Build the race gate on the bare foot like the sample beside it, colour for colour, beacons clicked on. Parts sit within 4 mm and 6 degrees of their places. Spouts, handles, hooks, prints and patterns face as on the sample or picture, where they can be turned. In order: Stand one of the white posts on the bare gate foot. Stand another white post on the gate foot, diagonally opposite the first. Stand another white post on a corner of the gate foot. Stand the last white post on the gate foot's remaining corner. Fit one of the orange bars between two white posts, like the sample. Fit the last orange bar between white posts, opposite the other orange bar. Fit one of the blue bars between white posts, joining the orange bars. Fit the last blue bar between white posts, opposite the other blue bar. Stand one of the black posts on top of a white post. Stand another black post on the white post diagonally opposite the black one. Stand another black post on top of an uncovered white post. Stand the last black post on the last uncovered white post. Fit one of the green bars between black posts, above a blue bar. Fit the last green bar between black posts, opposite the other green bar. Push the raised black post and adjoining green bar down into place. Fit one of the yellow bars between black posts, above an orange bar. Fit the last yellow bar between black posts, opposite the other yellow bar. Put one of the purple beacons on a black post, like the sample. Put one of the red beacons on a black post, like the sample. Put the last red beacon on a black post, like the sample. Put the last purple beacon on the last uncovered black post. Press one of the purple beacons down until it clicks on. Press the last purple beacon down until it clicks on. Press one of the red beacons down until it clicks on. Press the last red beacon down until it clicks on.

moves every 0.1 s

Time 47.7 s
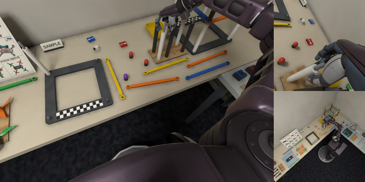C560 R528595380500600501421500561034t513516605i520562605m505563605r492534555l482533550e584550312 E477560

R499518499
R499515499
R499513499
R499508499
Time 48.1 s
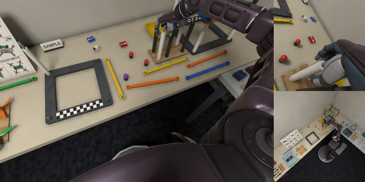C560 R528601380500600501421500561034t513516605i520562605m505563605r492534555l482533550e584552312 E477560

hold
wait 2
Rt500505500i500495500m500495500
R500499498
Rt500505500i500494500m500495500
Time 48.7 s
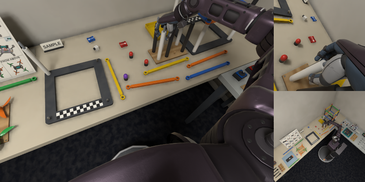C560 R528601380500600501421500561028t513519605i520559606m505559605r492534555l482533550e584552312 E477560

Rt499505500i500494500m500495500
Rt499504500i500494500m500495500
Rt500504500i500494500m500495500
Rt500504500i500494500m500495500
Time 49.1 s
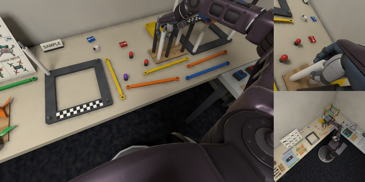C560 R528601380500600501421500561017t512524605i520553606m505554605r492534555l482533550e584552312 E477560

Rt500503500i500494500m500495500
Rt500502499i500498499m500499499
Rt501508498i499497499m500498499l500500499
Rt502514496i499495498m500496498r500500497l500500498
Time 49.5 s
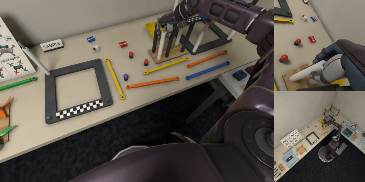C560 R528601380500600501421500561015t512524605i520550606m505552605r492534555l482533550e584552312 E477560

Rt502517495i499493497m500494497
R499495499i499492497m500493497l501500498
R499487499i498491497m500492497r500500498l501501498
R497478497500499500500r500500498
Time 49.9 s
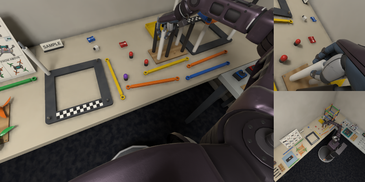C560 R528599380500600501421500561013t513526604i520550605m505552605r492534552l482533547e584552311 E477560

R494472493r500500498l500500498
R485473485500497500500e503490498
R475478474500494500500r500500498l500500498e503490499
R466486464500491500500
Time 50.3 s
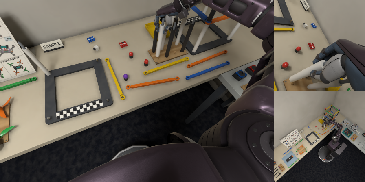C560 R523590374500600501419500558013t513525604i520550606m505551605r492534550l482533545e585548311 E477560

R460492459500490500500
R457495456499490500500r500501498l500501498
R456497455499490500500
R456497455500490500500
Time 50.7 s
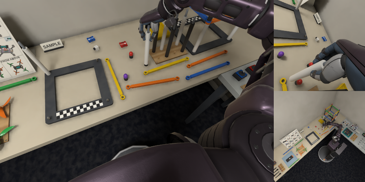C560 R507587358500600500412500547013t513525604i520550606m505551605r492535548l482534543e583547312 E477560

R456498455500489500500e486498512
R457497456499489500500e482496513
R456497455499489500500r500501499e478496516
R457497455500490500500e474497517
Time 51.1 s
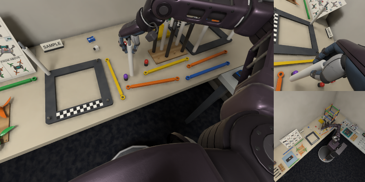C560 R490586341501600500406500533013t513525604i520550606m505551605r492535547l482535543e576546318 E477560

R457497455500490500500e470496518
R457497456500490500500
R458498458499490500500
R463498463499491501500
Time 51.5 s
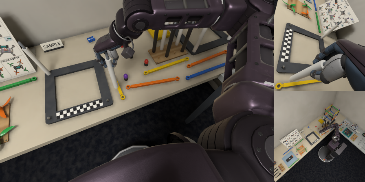C560 R473585324501600500402501520013t513525604i520550606m505551605r492536547l482535543e562545326 E477560

R472498471500493501500
R483498481
R493499490500498500500
R498500497
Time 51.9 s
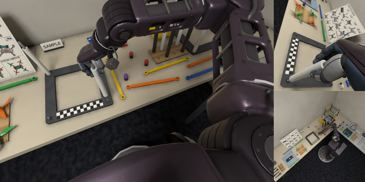C560 R466585316500600501401500514013t513525604i520550606m505551605r492536547l482535543e554545329 E477560

hold
hold
Rl501499502
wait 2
Rl501499501
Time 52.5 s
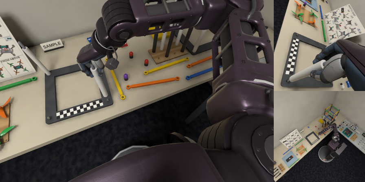C560 R465585316500600500401500513013t513525604i520550606m505551605r492536547l483533545e554545329 E477560

hold
Rl501499501
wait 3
R499506499
R499513499
R500518498
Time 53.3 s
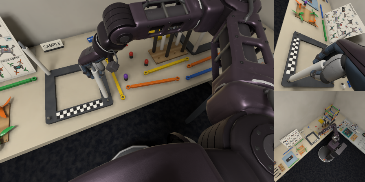C560 R465588316500600500401500513013t513525604i520550606m505551605r492536547l483533545e554546329 E477560

R500518498501500501500
R500517498
R500514499
R500509499
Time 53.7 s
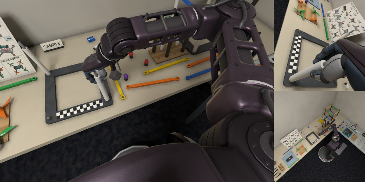C560 R465595316499600501401499513013t513525604i520550606m505551605r492536547l483533545e554551328 E477560

hold
hold
R499499499
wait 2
R499500499
hold
R499501500
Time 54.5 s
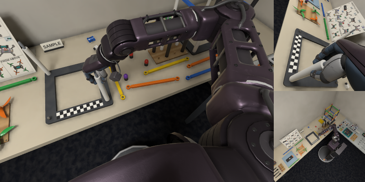C560 R465595316499600501401499513013t513525604i520550606m505551605r492536547l483533545e554551328 E477560

R499501500
R499502499
hold
R500501499
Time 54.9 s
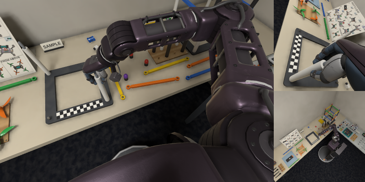C560 R465596316499600501401499513013t513525604i520550606m505551605r492536547l483533545e554552328 E477560

R500501499
R499502499
R499503499
R499504499
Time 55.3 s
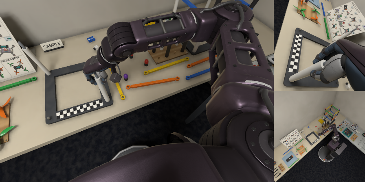C560 R465597316499600501401499513013t513525604i520550606m505551605r492536547l483533545e554552328 E477560

R500505499
R500507499e502500500
R500508499
R500508499
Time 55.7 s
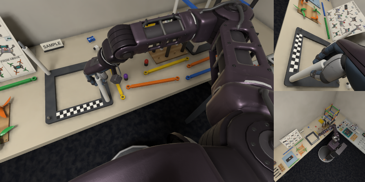C560 R465598316499600501401499513012t513526604i520550606m505551605r492536547l483533545e554552329 E477560

R499508500
R499509500
R500510500
R500510499
